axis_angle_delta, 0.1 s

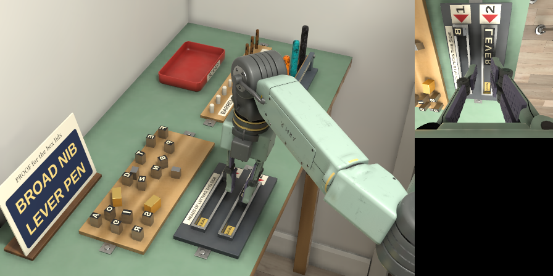R 593 -22 864, 7 -4 -100, -88 47 -9, 23. Base. Camera 753 870 1685, -9 -78 -62, -99 10 1

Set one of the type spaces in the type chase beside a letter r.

position: 3.0 -2.3 0.6; rotation: 0.26 0.41 0.87 2.3
